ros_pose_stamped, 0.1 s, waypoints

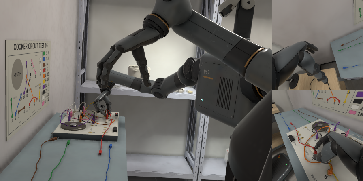R 359 -621 69, -26 53 -81, 95 27 -14, 6, tips 16 30 123, 25 62 125, 6 44 75, -13 40 67. L 547 184 372, 0 0 -100, -100 0 0, 96, tips 17 13 122, 29 -106 123, 6 -107 125, -18 -107 121. Base. Camera 769 811 468, -37 -91 -17, -93 36 8
right_pose: {position: {x: 0.3589, y: -0.6210, z: 0.0692}, orientation: {x: -0.591, y: -0.744, z: -0.131, w: 0.282}}
right_gripper: {position: 0.0065}
right_thumb: {thumb_x: 0.0163, thumb_y: 0.0302, thumb_z: 0.1230}
right_index: {index_x: 0.0249, index_y: 0.0625, index_z: 0.1246}
right_middle: {middle_x: 0.0056, middle_y: 0.0439, middle_z: 0.0747}
right_ring: {ring_x: -0.0131, ring_y: 0.0403, ring_z: 0.0667}
left_pose: {position: {x: 0.5470, y: 0.1837, z: 0.3722}, orientation: {x: 0.707, y: -0.707, z: 0.000, w: 0.000}}
left_gripper: {position: 0.0960}
left_thumb: {thumb_x: 0.0169, thumb_y: 0.0127, thumb_z: 0.1219}
left_index: {index_x: 0.0291, index_y: -0.1060, index_z: 0.1235}
left_middle: {middle_x: 0.0056, middle_y: -0.1069, middle_z: 0.1246}
left_ring: {ring_x: -0.0180, ring_y: -0.1070, ring_z: 0.1210}
base: {forward: 0.0000, left: 0.0000, turn_left: 0.000}

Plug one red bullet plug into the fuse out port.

right_pose: {position: {x: 0.3588, y: -0.6212, z: 0.0609}, orientation: {x: -0.596, y: -0.740, z: -0.131, w: 0.284}}
right_gripper: {position: 0.0068}
right_thumb: {thumb_x: 0.0164, thumb_y: 0.0303, thumb_z: 0.1230}
right_index: {index_x: 0.0252, index_y: 0.0632, index_z: 0.1247}
right_middle: {middle_x: 0.0056, middle_y: 0.0440, middle_z: 0.0738}
right_ring: {ring_x: -0.0134, ring_y: 0.0407, ring_z: 0.0661}
base: {forward: -0.0003, left: -0.0001, turn_left: 0.000}
